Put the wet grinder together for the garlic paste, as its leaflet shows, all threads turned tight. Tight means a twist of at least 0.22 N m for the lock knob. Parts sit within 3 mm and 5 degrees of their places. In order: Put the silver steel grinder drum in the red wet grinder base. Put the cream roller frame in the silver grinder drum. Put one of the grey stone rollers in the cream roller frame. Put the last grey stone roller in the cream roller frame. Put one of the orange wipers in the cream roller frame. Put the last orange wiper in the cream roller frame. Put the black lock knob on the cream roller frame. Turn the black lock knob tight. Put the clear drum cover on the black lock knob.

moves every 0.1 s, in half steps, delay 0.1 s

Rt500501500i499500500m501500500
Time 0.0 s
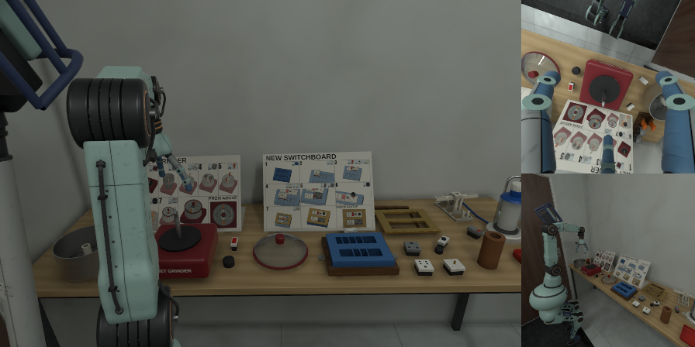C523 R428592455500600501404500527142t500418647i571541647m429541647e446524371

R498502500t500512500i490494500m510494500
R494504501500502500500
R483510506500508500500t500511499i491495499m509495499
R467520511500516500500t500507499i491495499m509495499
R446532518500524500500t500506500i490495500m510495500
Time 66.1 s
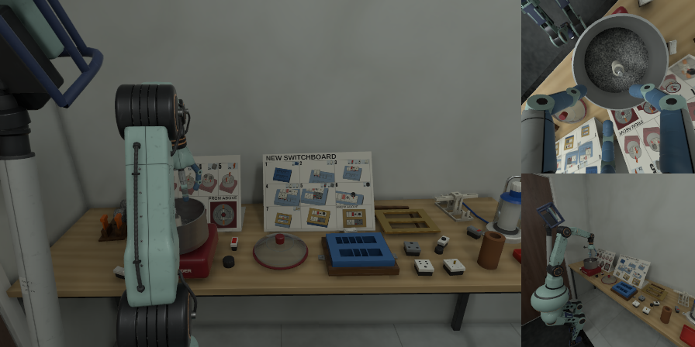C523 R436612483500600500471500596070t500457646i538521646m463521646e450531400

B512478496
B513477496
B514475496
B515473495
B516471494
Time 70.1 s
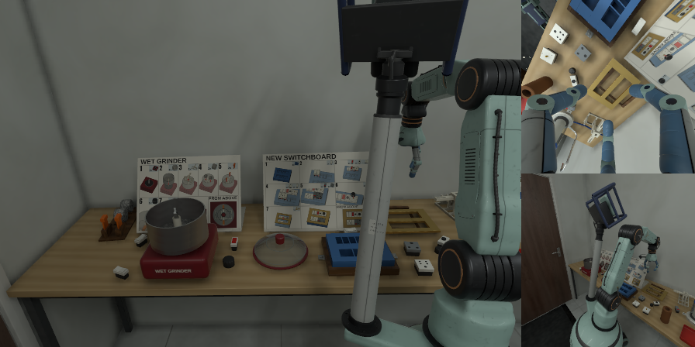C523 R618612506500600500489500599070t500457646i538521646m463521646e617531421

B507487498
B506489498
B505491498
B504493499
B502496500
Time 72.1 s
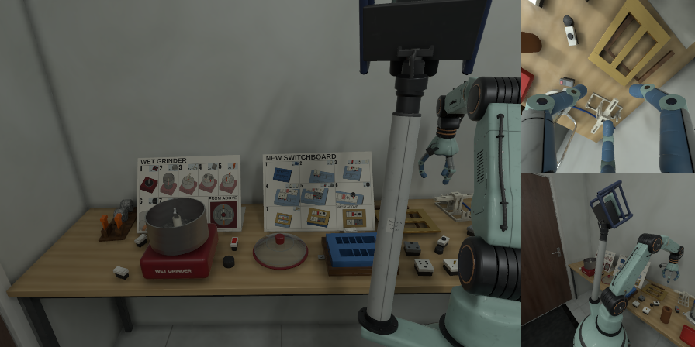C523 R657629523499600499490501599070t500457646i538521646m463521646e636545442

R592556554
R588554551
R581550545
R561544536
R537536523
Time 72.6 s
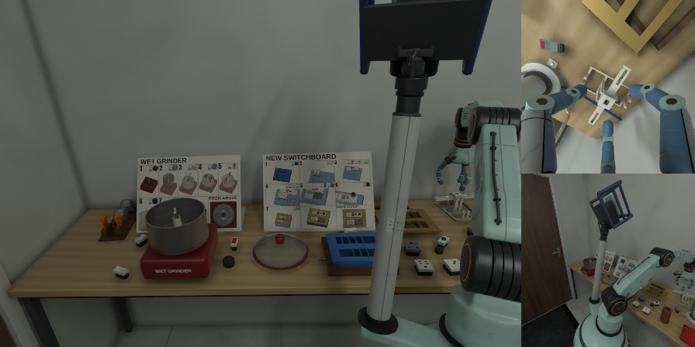C523 R681643537499600499491501600070t500457646i538521646m463521646e649567459

R518524512
R505512503
R500506500
R500502500
hold
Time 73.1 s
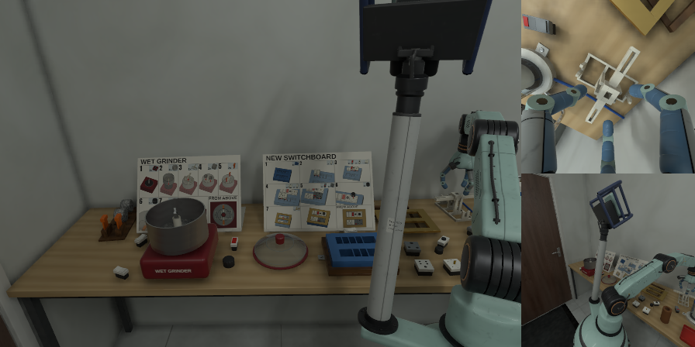C523 R687649540500600500491500600070t500457646i538521646m463521646e652574462

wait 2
R500502500t500505500i496498500m504498500
R500508502
R498518502t500505500i496498500
R498528502t500505500i496498500m504498500
R498534502t500505500i496498500m504498500
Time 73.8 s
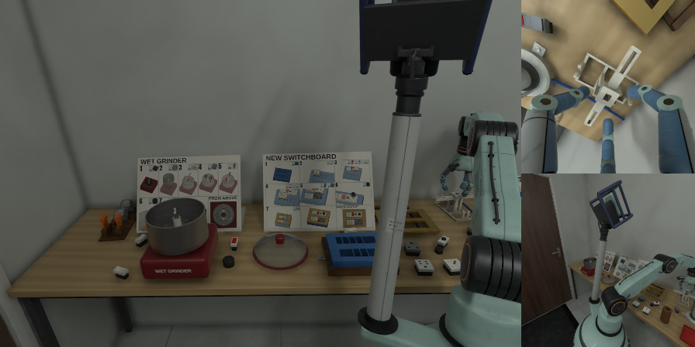C523 R687652541500600500491500600061t500462647i534520647m466519646e652575462

R500530502t500505500i496498500
R500520500t500505500i496498500m504498500
R500512500t500505500i496497500m503498500
R500504500t500505500i496497500m503498500
Rt500505500i496498500m503498500
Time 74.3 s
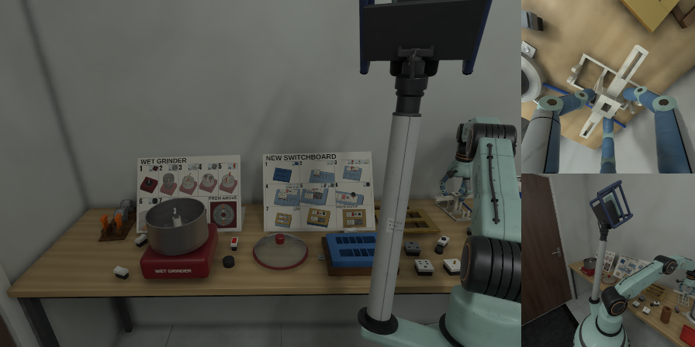C523 R687658541500600500491500600048t500470647i528516647m472517646e653577463

Rt500499500i496498500m503498500
Ri496498500m503498500
Ri496497500m503498500
Ri496497500m503498500
Ri496497500m503498500
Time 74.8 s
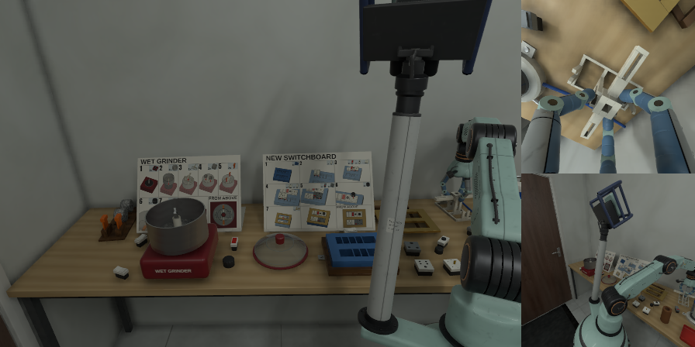C523 R687658541500600500491500600041t500470647i523513647m476514646e653577463

Rt500505499i494497498m504498499
Rt500515495i483490491m516491493
Rt500524490i473484483m527485485
R500496500t500524488i470483479m529484481
R500488500t500520490i470484480m528485482
R500466500
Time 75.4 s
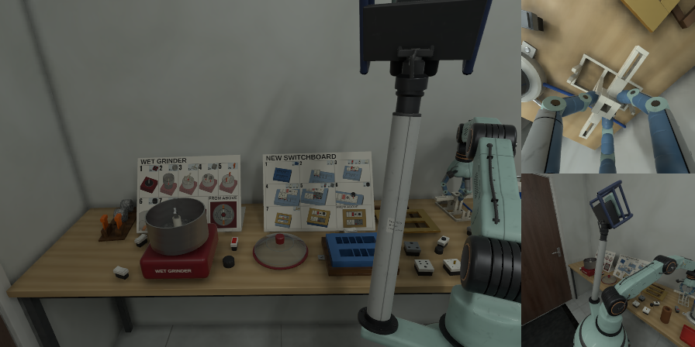C523 R687658541500600500491500600031t500476645i520511646m479511645e653577463

R500444500i471485481m527486483
R500416500500502500500
R499396494500506500500
R495398476500518500500
R490404455500534500500
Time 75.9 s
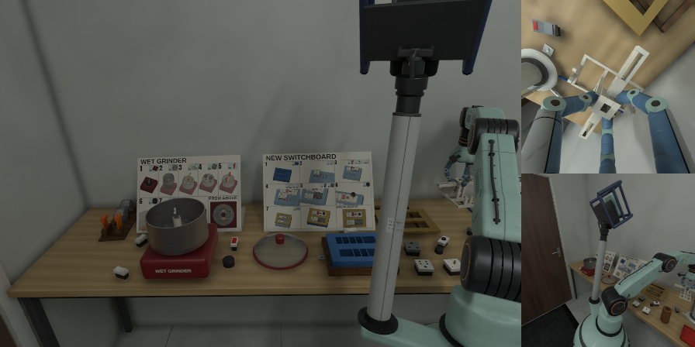C523 R686640540500600500493500600030t500476645i520511645m479510645e651572461

R482422430498552500500
R478434410498568500500
R474442401498576500500
R473444395498580500500
R473442391498582500500
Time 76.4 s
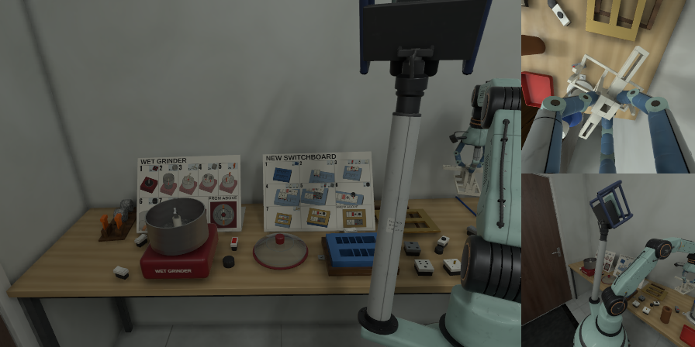C523 R682619520500600501544499590030t500476645i520511645m479510645e645547442

R473442391498582500500
R473444393498582500500m528487483
R473444395498582500500
R473444395498582500500
R476448400498576500500
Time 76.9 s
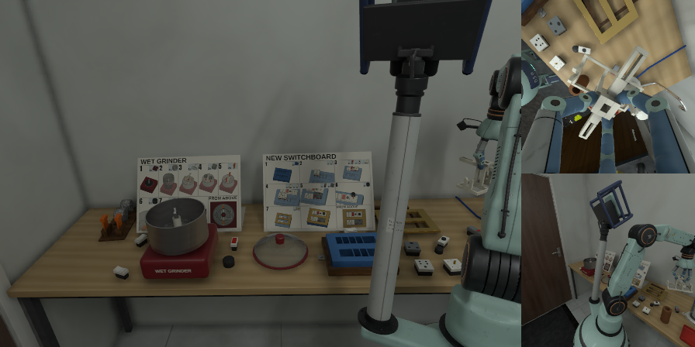C523 R674604490500600501595499532030t500476645i520511645m479511645e632529415

R480456416498566502500
R483466434498552502500
R489482453496536501500
R494496473498522500500
R496506488498512500500
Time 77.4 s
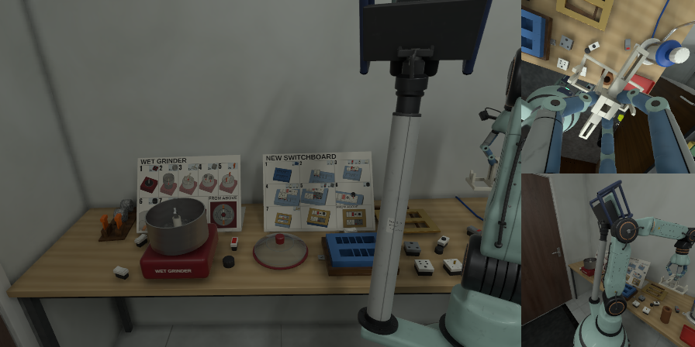C523 R669594469500600501597500477030t500476645i520511645m479511645e621524397

R499508496
R500504500
hold
R500500500
hold
hold
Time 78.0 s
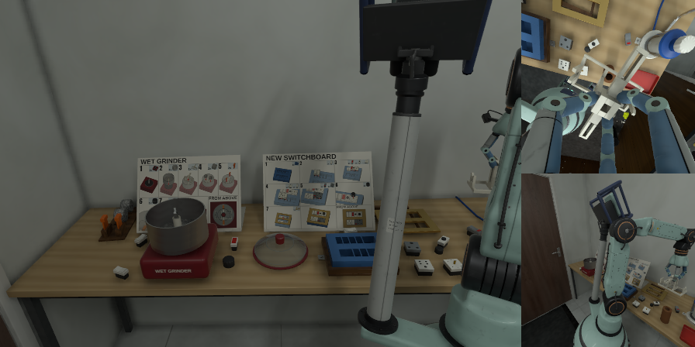C523 R669595467500600500596500472030t500476645i520511645m479511645e621524396

B500501500
B499503500
B498504501
B498506501
Ri470486481m528488483 B498508501
B497509502
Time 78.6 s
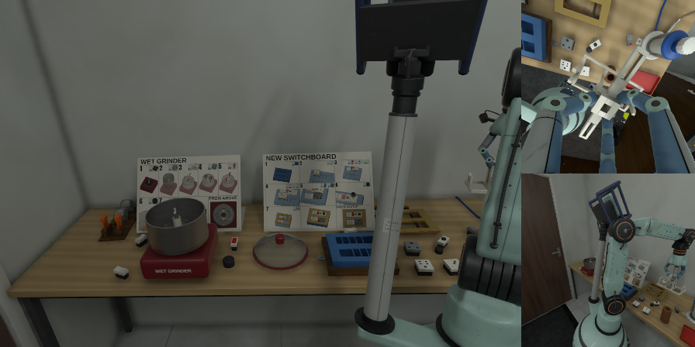C523 R666595467500600500596500472030t500476645i520511645m479511645e619524396

B496510502
B495512502
B495514503
B495516503
B494518503
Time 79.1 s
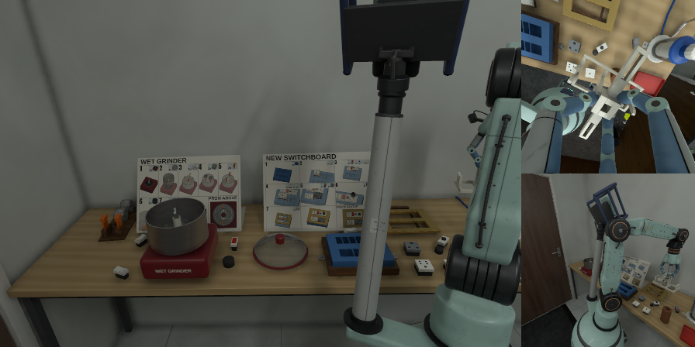C523 R659595469500600500596500473030t500476644i520511645m479511645e612524397

B494519503
B493520504
B493521504
B492523504
B491525504
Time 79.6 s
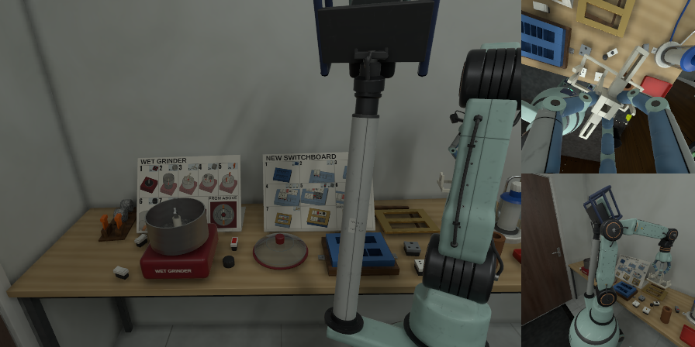C523 R646595471500600500597500474030t500476644i520511645m479511645e601524398

B491526505
B491527505
B490528505
B490529505
B489531506
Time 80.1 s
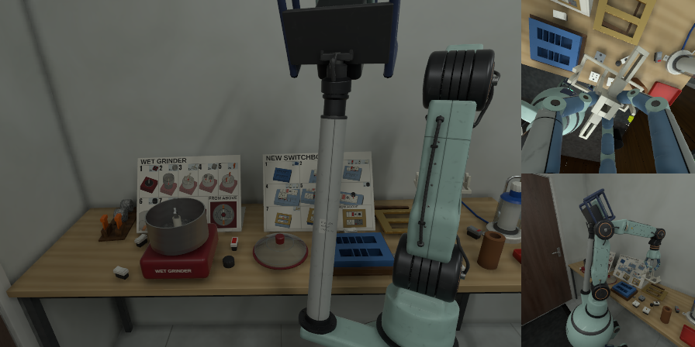C523 R629595474500600500597500476030t500476644i520511645m479511645e586524400

Rt500519491i470486481m529488483 B489532506
B489532506
B488534506
B488535506
B488536506
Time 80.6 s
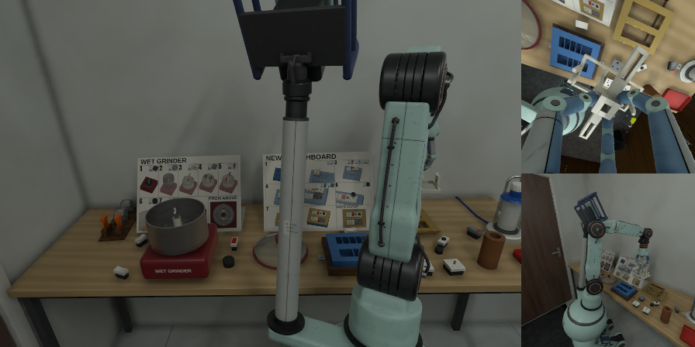C523 R608595476500600500598500478030t500476644i520511645m479511645e567524402

B488536506
B487536507
B487537507
B487538507
B487539507
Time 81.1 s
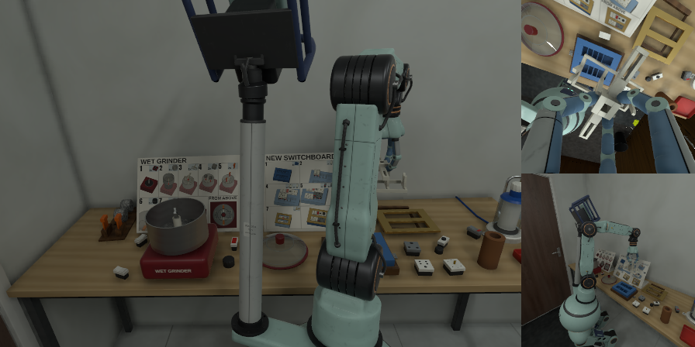C523 R585595479500600500598500481030t500476644i520511645m479511645e546524403

B486540507
B486539507
B486539507
B486540507
B486540507
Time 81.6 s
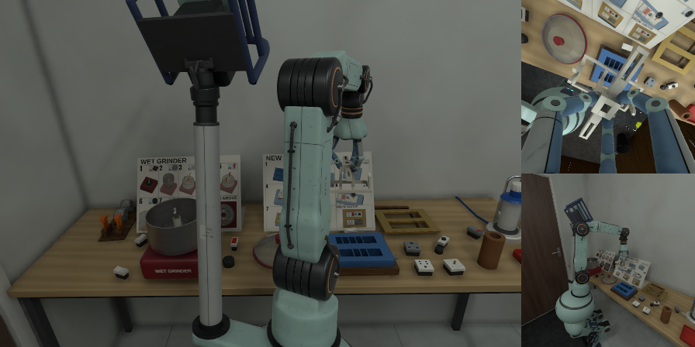C523 R560595481500600500599500483030t500476644i520511645m479511645e523524404

B486541507
Ri469487480m529489482 B486541507
B486540508
B486539508
B486540507
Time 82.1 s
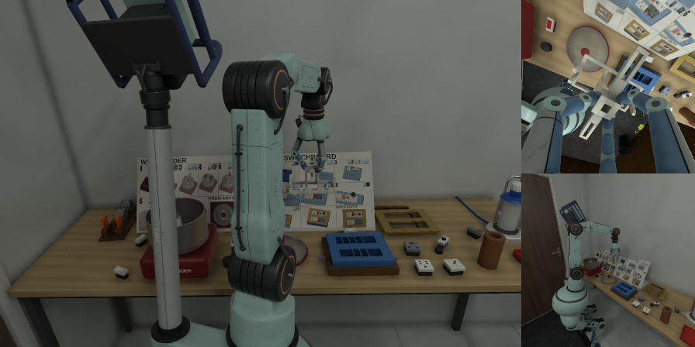C523 R533595482500600500599500486030t500477644i520511645m479511645e499524404

B486540507
B487539507
B486540507
B486539507
B487537507
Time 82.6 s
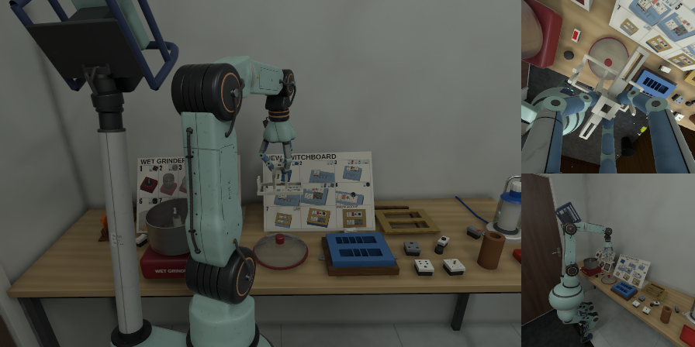C523 R508595483500600500599500489030t500477644i520511645m479511645e476524404

B487537507
B488536506
B488536506
B488536506
B488534506
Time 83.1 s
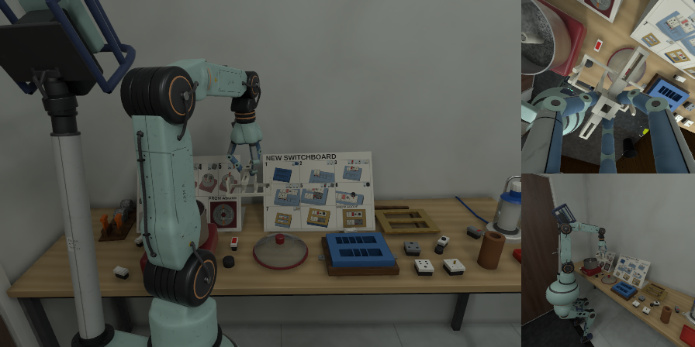C523 R484595482500600500600500491030t500477644i520511645m479511645e454524403

B489532506
B489531506
B489531506
B489531505
B490529505
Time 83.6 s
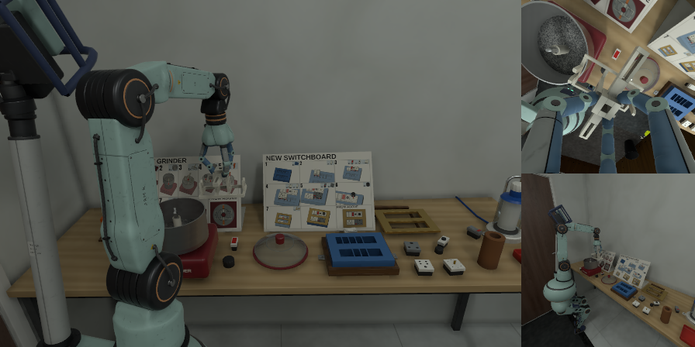C523 R464595482500600500600500494030t500477644i520511645m479511645e435524402

B491528505
B491527505
B491525505
B492523504
B492522504
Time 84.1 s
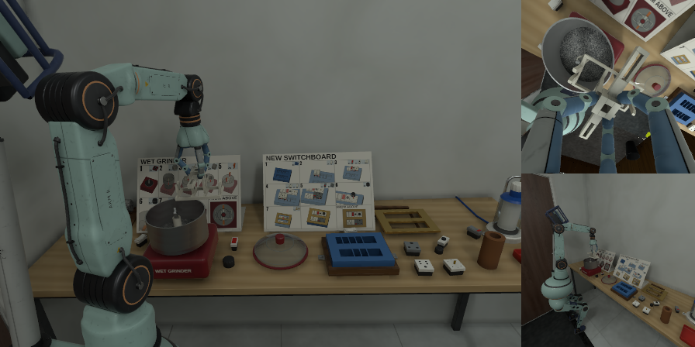C523 R446595481500600500600500496030t500477644i520511645m479511645e419524400

Rt500518492i469487481m530489482 B493521504
B493520504
B494518503
B494516502
B495515502
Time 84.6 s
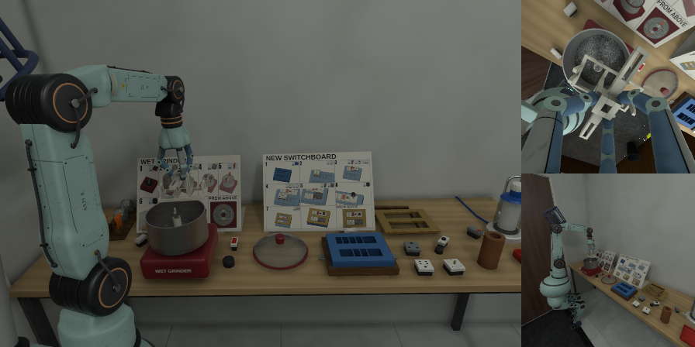C523 R434595480500600500600500497030t500477645i520511646m479512645e407524399

B496513503
B496512503
B496510502
B497508501
B498507501
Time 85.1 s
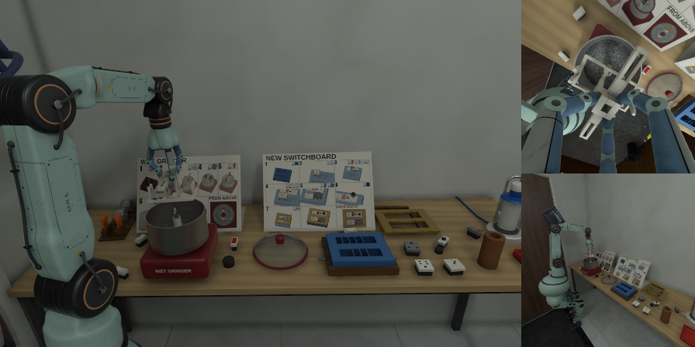C523 R426595479500600500600500498030t500477645i520511646m479512645e399524398

B499505501
B499503501
hold
hold
hold
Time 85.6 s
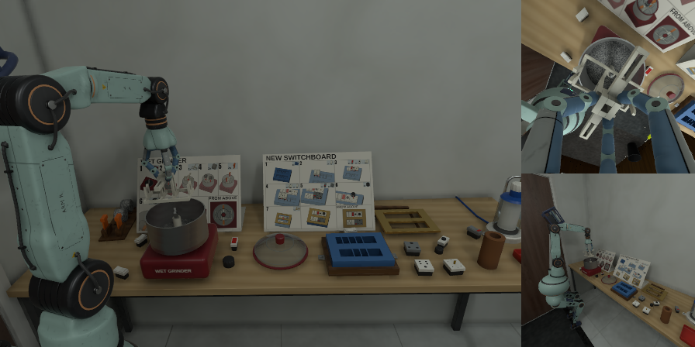C523 R424595479500600500600500498030t500477645i520511646m479512645e397524398

hold
hold
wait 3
R500504500
R502512502
R505528503500500502500
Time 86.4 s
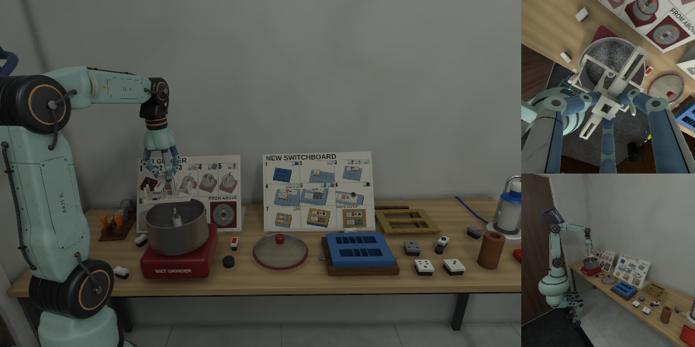C523 R424596479500600500600500498030t500477645i520511646m479512645e397524398

R505542505
R505550507501500504500
R507552505
R506552503502500502500
R502552502
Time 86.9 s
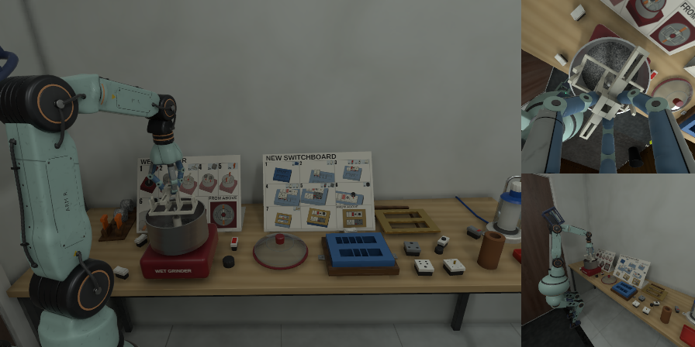C523 R426608481497600500600503498030t500477645i520511646m479512645e398525402

R500552502t500517492
R500550500
R500542500
R500534500
R500526500
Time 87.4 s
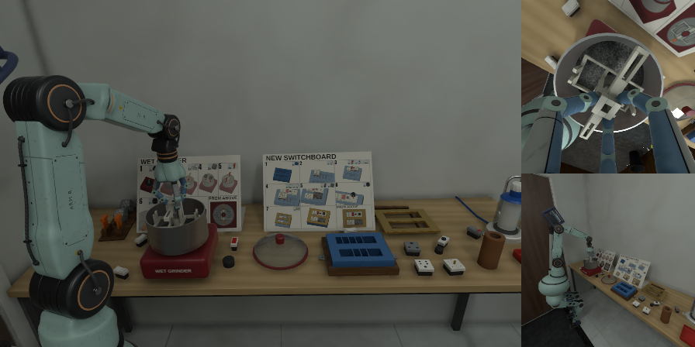C523 R426622482497600501600503498030t500477645i520511646m480512645e400525406

R500526498
R500526498
R500524498
R500518500
R500514500
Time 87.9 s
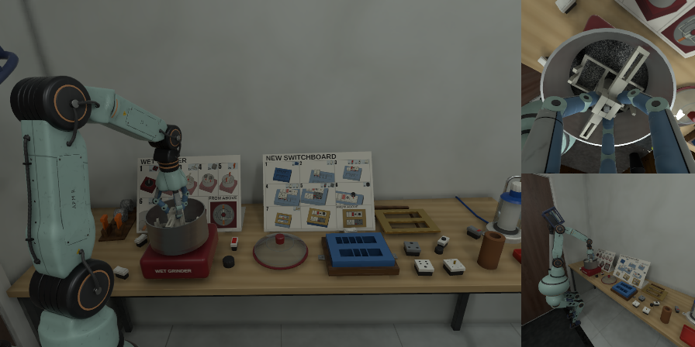C523 R426629482497600501600503498030t500477645i520511646m480512645e401526409

hold
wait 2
Rt500508497i483493492m517494493
R500500500500498500500t500501500i499500500m501500500
Rt500498500i502501500m498501500
R500500500t500496500i503502500m497502500
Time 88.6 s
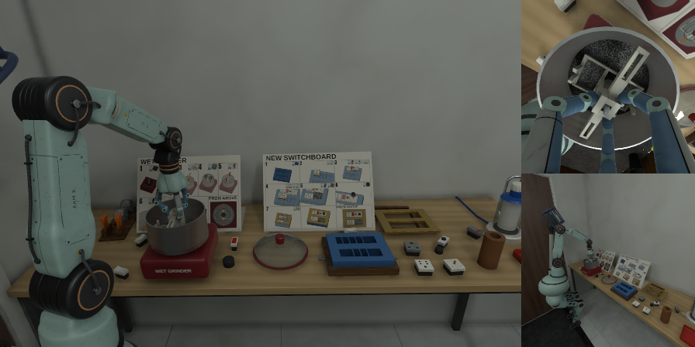C523 R426630482497600501600503499033t500476645i521512646m478512646e401526410

R500496500t500488501i510506500m491505500
R500488500t500474501i521512500m480512500
R500470500t500475501i518510500m483510501
R500450500t500488500i511506500m489506500
R496432503t500499500i503502500m497502500
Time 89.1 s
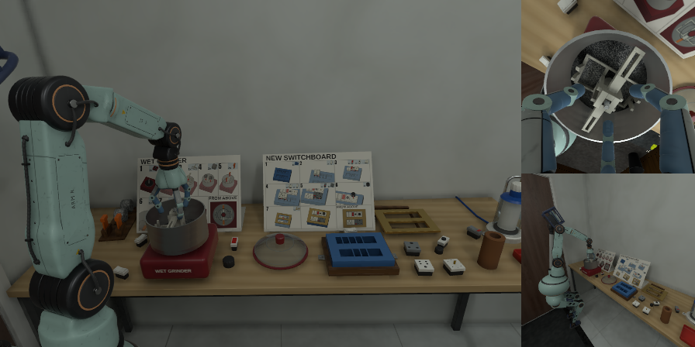C523 R426625482497600501600503499077t500451646i540523646m461522646e400526408

R489424510
R473442524
R455466539
R433488556
R418504566498498500500
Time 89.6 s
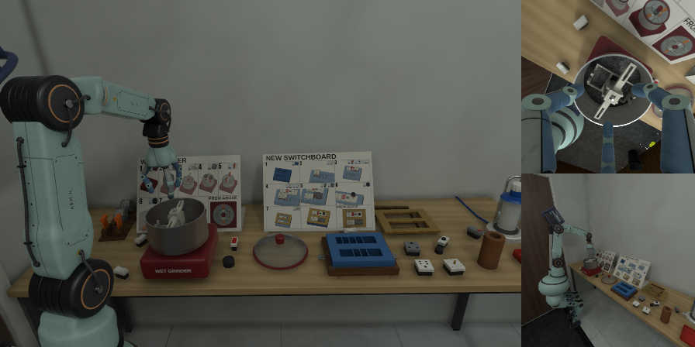C523 R418610488498600501600502499078t500453646i541524646m460523646e399525405

R409512573
R405514576500498500500
R403514576502498500500
R405512574502498500500
R405512574
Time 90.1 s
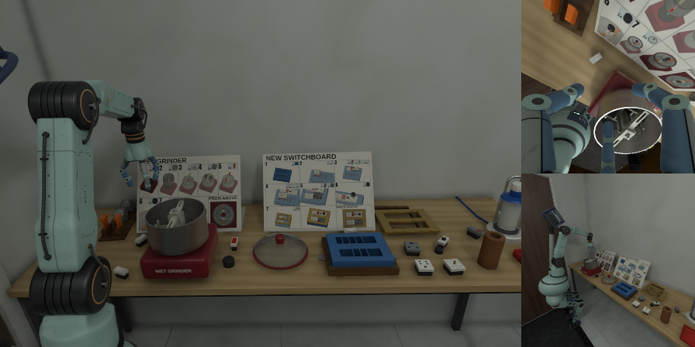C523 R393613508499600500600501501078t500453646i541524646m460523646e399530422

R405514576500498502500
R405514576500496500500
R405514576
R403518576
R407522575502498500500
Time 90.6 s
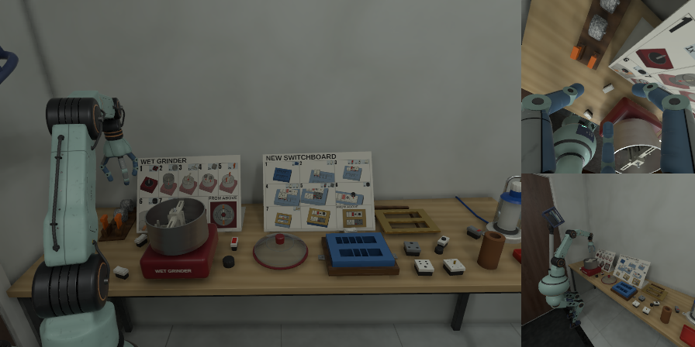C523 R366616528500600499600500503078t500453646i541524646m460523646e389542443

R411536573
R418554566
R431576556502498502500
R446594546
R464606531
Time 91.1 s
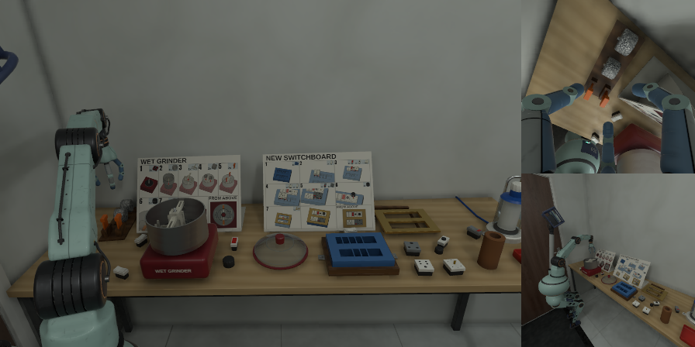C523 R344630545500600499600500504078t500453646i541524646m460523646e375565463

R480606517
R493584505
R498564502
R502536500
R502518500
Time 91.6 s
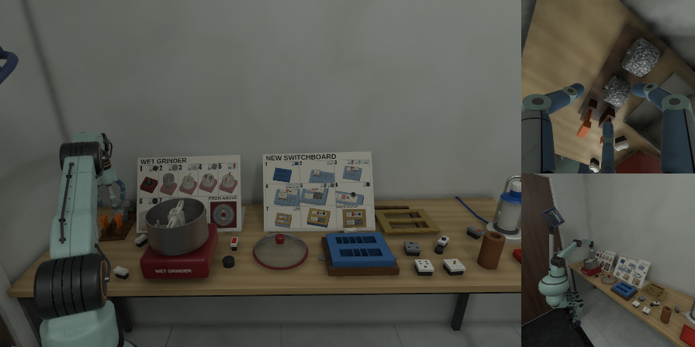C523 R340653549500600500600500504078t500453646i541524646m460523646e371577469

R500506500
hold
hold
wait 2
R500506500
R500512500
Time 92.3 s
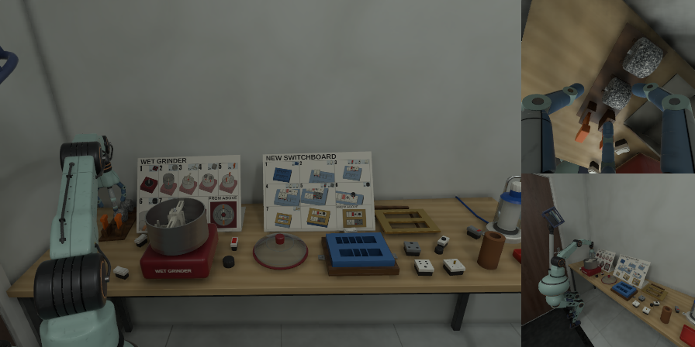C523 R340654549500600500600500504078t500453646i541524646m460523646e371577469

R502526500
R502540500
R500546500
R500544500
R500530498
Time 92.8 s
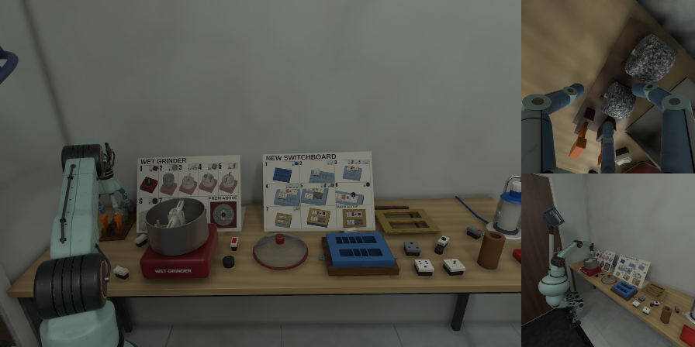C523 R340662549500600500600500504078t500453646i541524646m460523646e371580470

R500518498
hold
hold
hold
Ri503499501
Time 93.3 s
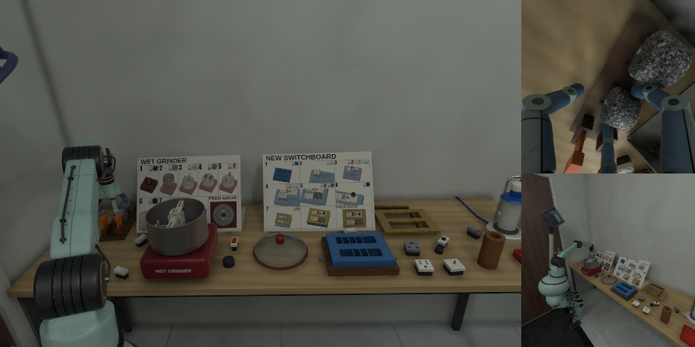C523 R340666548500600501600500504077t500453646i539524647m460523646e371580470

Ri504499501
hold
Ri504499500
Ri504499500
Ri502500500m509494501
Ri494495500m509495502
Ri491493501m509495501
Rm510495501
Rm511495500
Ri493496500
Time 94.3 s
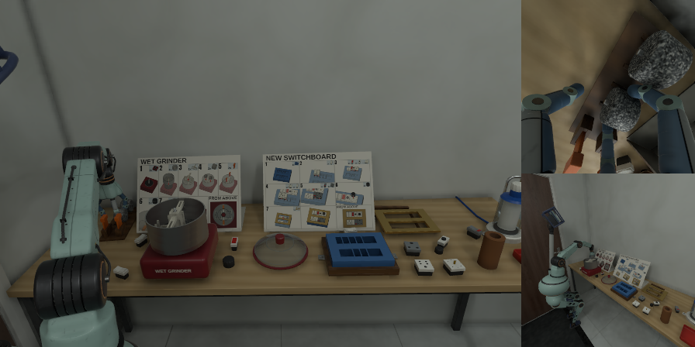C523 R340667548500600500600500504069t500453646i535520648m465519648e371581470

Ri492496500
Ri490496499
Ri490496499
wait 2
R498498500
R498490500
R498474500500500500500
R500454502
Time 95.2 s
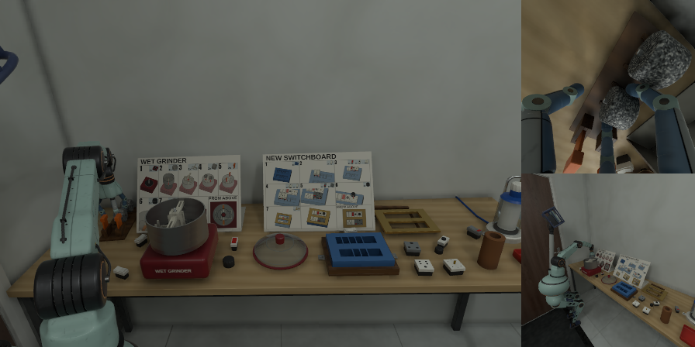C523 R340666548500600500600500504067t500453646i536517649m466517650e371581470

R500432500
R502410498
R507396493
R516390486
R530392472
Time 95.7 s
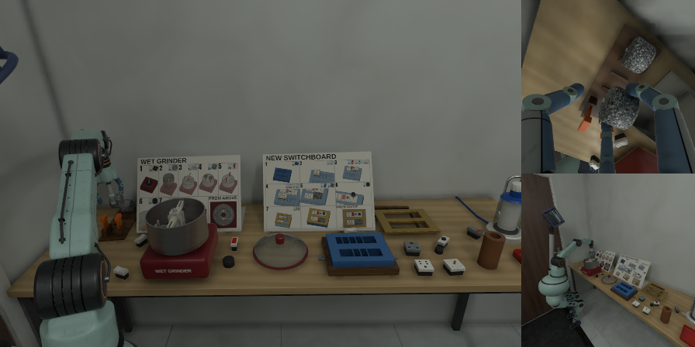C523 R341646548500600500600500504067t500453646i536517649m467516650e372573467

R545404458500502498500
R561422443
R571440432498502500500
R582456422498502500500
R584472418498502500500
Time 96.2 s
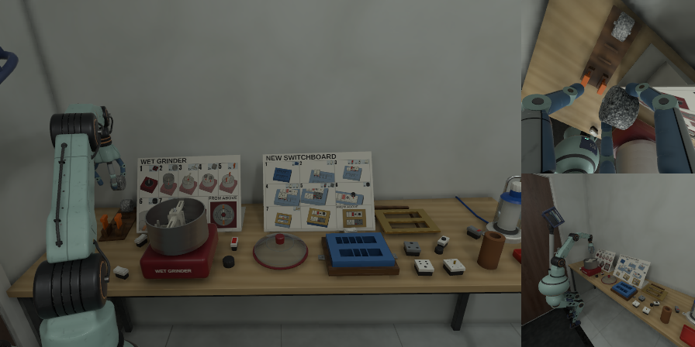C523 R355622535500600501600500503067t500453646i536517649m467516650e382551453

R587478415498504498500
R587480415
R588482417498502498500
R586482420
R586482418500504500500
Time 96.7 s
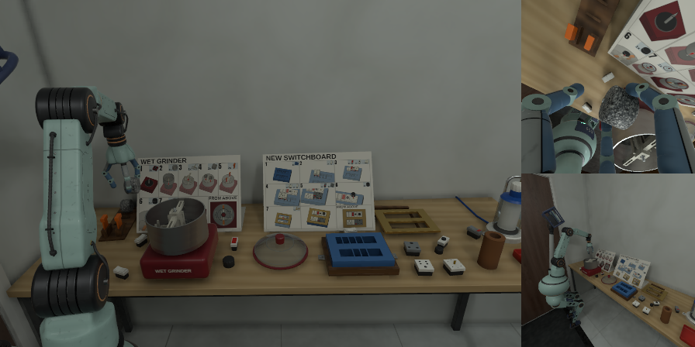C523 R379617512500600500600500501067t500453646i536517649m467516650e395533429

R586482418
R582482422498502498500
R577484429
R565486441498502498500
R552490450
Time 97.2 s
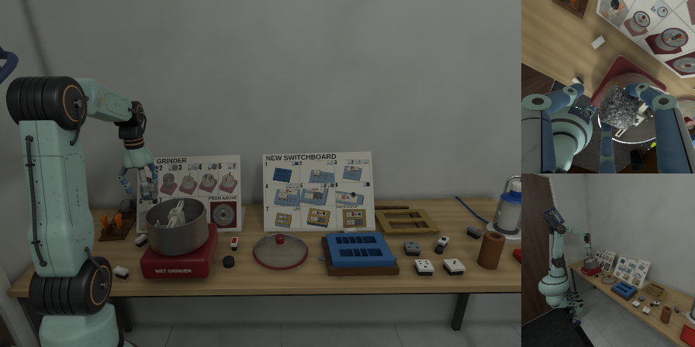C523 R401612490499600501600501499067t500453646i536517649m467516650e399526407

R538500465
R523508479
R511510492
R504508497
hold
